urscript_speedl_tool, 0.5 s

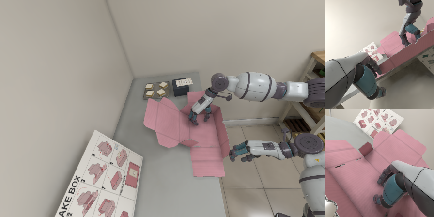R 106 727 601, 1 100 -5, -96 -1 -27, 37, tips 23 28 152, 30 86 154, 6 85 153. L 241 724 351, -54 84 4, 84 54 -6, 45, tips 21 -25 154, 30 -91 155, 6 -91 155. Base. Camera 1549, -12 69 71, 99 17 0

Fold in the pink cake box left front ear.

speedl(in_tool([0.000, 0.000, 0.000, 0.00, 0.00, 0.00]), a=5) # right
rq_move(183) # right
set_thumb([0.000, 0.002, 0.000]) # right
set_index([0.000, -0.002, 0.000]) # right
set_middle([0.000, 0.000, 0.000]) # right
speedl(in_tool([0.034, -0.083, 0.075, -0.15, 0.10, -0.05]), a=5) # left
rq_move(159) # left
set_thumb([0.000, 0.000, 0.000]) # left
set_index([0.000, 0.000, 0.000]) # left
set_middle([0.000, 0.000, 0.000]) # left
set_base([0.000, 0.000, 0.000])
